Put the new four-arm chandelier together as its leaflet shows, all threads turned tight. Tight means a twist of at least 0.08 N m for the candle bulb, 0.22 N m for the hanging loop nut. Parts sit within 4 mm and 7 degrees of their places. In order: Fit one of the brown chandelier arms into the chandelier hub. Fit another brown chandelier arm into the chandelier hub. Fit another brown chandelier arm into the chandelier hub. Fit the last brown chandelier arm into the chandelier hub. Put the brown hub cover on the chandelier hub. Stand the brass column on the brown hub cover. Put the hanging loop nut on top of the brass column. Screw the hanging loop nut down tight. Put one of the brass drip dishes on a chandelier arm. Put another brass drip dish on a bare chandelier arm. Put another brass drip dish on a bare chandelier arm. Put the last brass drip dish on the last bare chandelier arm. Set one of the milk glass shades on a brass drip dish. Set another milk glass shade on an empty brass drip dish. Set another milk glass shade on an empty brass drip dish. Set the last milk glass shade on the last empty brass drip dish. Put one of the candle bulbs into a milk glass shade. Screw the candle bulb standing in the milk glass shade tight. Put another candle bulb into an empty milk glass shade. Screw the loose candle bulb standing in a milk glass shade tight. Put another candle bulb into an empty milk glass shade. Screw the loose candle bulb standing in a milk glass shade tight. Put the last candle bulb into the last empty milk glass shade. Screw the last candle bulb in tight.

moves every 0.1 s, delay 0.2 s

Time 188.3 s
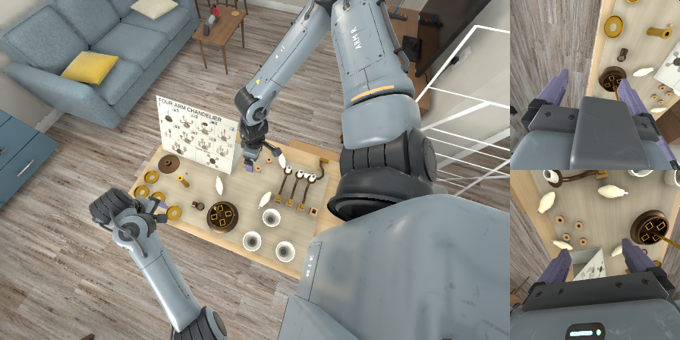C566 R501673338500600500465500406094e542547364 L417668276500600500535500594094e473634207 E431566

hold
R499500500
R494499501500498502500
R485497502501494506500e500496499
R476495502502491510500e498493498
R467491503503488513500e498491497
R458486505505484516500e499489497
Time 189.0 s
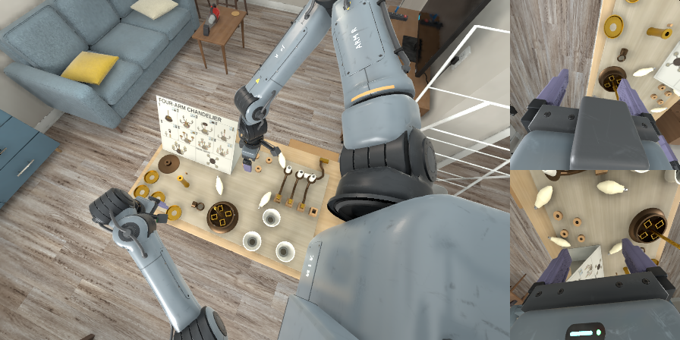C566 R497673338496600500469499405094e542547364 L418669276500600500535500594094e473634207 E431566

R451481507507482519500e498487496
R446473509510481522500e499485495
R442465511514480524500e499483494
R441455512517479525500e500482493
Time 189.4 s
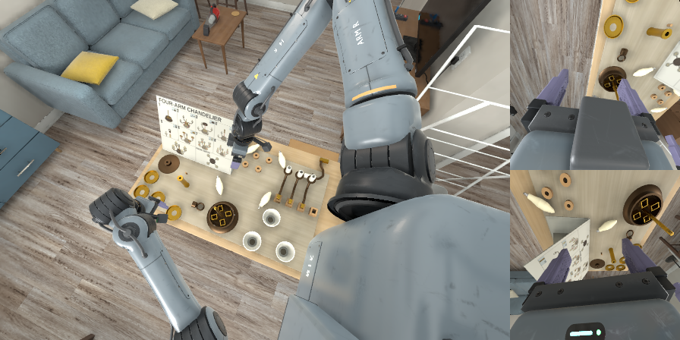C566 R480667340472596504491501400094e541542362 L417668276500600500535500594094e473634207 E431566

R442446514520480525500e501481492
R446437516523483526500e502480491
R451430517526486526500e502480491
R459424518528489525500e503480491
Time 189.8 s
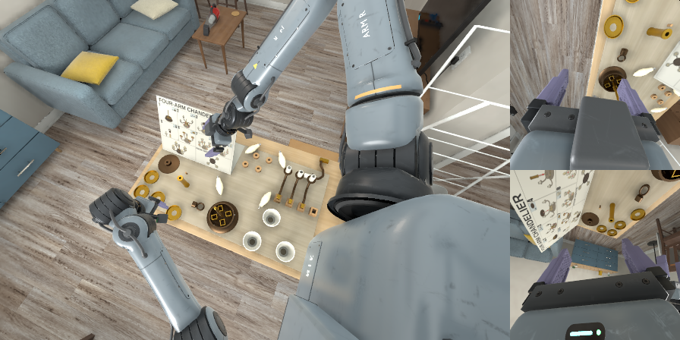C566 R454648345437577511517528406094e540534359 L417669276500600500535500594094e473634207 E431566

R467420519528492524500e505481490
R477419519528496522500e506482490
R486420519527499520500e507484490
R493424518525502518500e505484490
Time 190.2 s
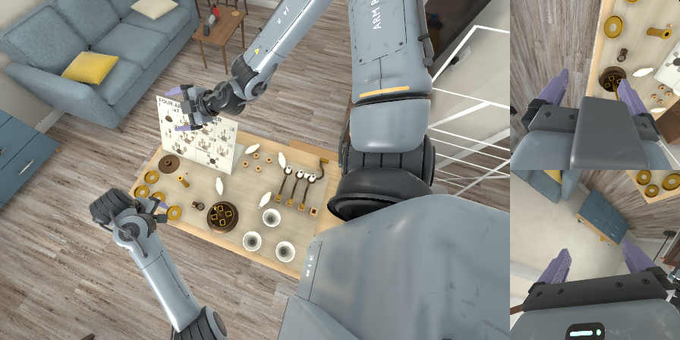C566 R436615353412541522514569429094e541524354 L417669276500600500535500594094e473634207 E431566

R499431516523504516500e504487491
R504438514520505514500e504489492
R507448512516505511500e504491492
R508458509513505509500e503493494
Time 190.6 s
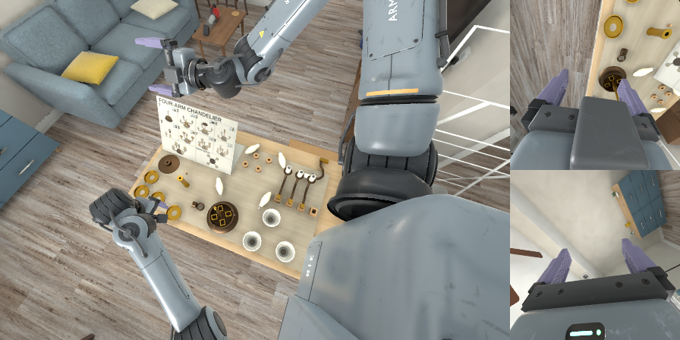C566 R432582361406506533492591460094e544517349 L417669276500600500535500594094e473634207 E431566

R507469507510505507500e502496497
R505480505506503505500e501498499
R502490502
R501497501501501501500
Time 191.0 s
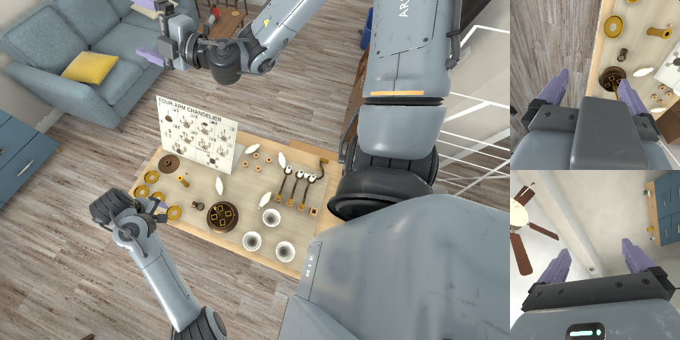C566 R435562365409485539477595481094e546512346 L417669276500600500535500594094e473634207 E431566

R500500500
hold
hold
hold
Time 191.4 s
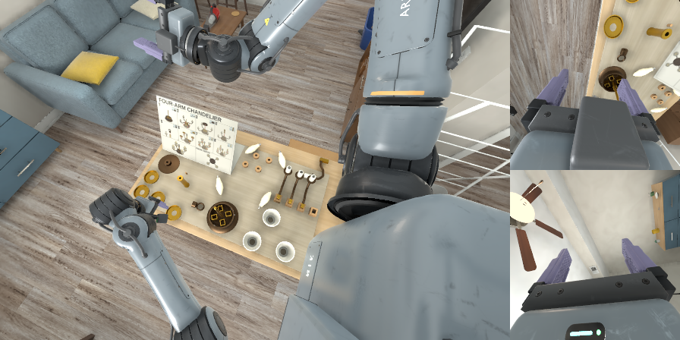C566 R436560366410482539474595484094e546512346 L417669276500600500535500594094e473634207 E431566

L498503497500499501500
L494507491500497502500
L489513485499495502500
L485518478499494504500
L481522471499493505500
